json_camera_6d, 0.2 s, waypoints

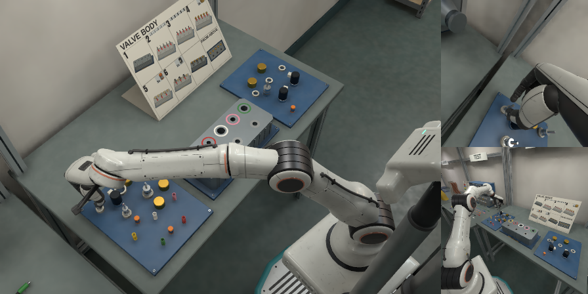R -367 151 1295, 2 59 80, -78 -49 38, 7, tips 21 45 175, 23 84 177, 9 63 105, -14 57 93, -31 55 84. Base. Camera 1224, 0 -59 -81
{"arm": {"position": [-0.367, 0.151, 1.295], "rotation": [-0.622, 0.638, -0.454, -0.783, -0.491, 0.383], "gripper": 0.007, "thumb": [0.021, 0.045, 0.175], "index": [0.023, 0.084, 0.177], "middle": [0.009, 0.063, 0.105], "ring": [-0.014, 0.057, 0.093], "little": [-0.031, 0.055, 0.084]}, "base": [0.000, 0.000, 0.000]}

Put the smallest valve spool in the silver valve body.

{"arm": {"position": [-0.369, 0.151, 1.300], "rotation": [-0.622, 0.636, -0.457, -0.783, -0.501, 0.369], "gripper": 0.000, "thumb": [0.023, 0.060, 0.172], "index": [0.024, 0.073, 0.173], "middle": [0.009, 0.062, 0.099], "ring": [-0.014, 0.057, 0.089], "little": [-0.029, 0.056, 0.081]}, "base": [0.000, 0.000, 0.000]}
